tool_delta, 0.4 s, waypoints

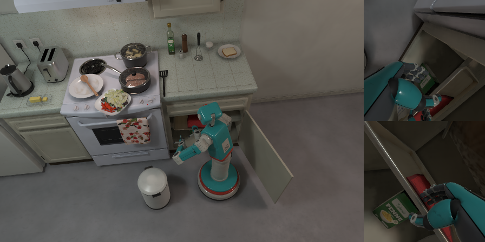R 8 1924 1395, -9 90 43, -18 -44 88, 29, tips 10 11 82, 13 50 82, 2 51 83, -8 51 80, -18 52 72. L -107 1904 1302, -9 -3 100, -1 -100 -4, 37, tips 10 -8 82, 14 -54 83, 2 -55 82, -8 -55 80, -18 -56 72. Camera 2346, -4 79 61, 100 5 0

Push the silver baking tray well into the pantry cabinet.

R500500502500500500486t500507500i500493500m500492500r500492500l500492500 L500500500500500501501t500500500i500500500m500500500r500500500
